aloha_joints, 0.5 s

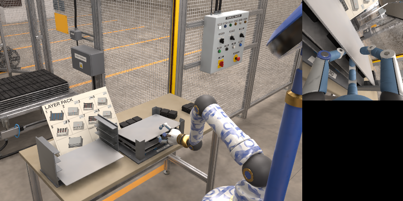R joints 14 66 -13 95 -23 -64 79, 730 -194 882, 98 -2 -21, 9 -87 48, 29, tips 0 -21 147, 23 15 141, -17 9 147. Torso joints 554. Base. Camera -293 850 1773, 66 -62 -43, -68 -73 1
[0.246, 1.145, -0.224, 1.666, -0.393, -1.110, 1.381, 0.21, 0.000, -0.021, 0.147, 0.023, 0.015, 0.141, -0.017, 0.009, 0.147, 0.554, 0.000, 0.000, 0.000]

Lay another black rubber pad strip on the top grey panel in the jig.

[0.238, 1.137, -0.243, 1.717, -0.390, -1.155, 1.380, 0.21, 0.000, -0.021, 0.146, 0.023, 0.015, 0.140, -0.017, 0.009, 0.147, 0.554, 0.000, 0.000, 0.000]
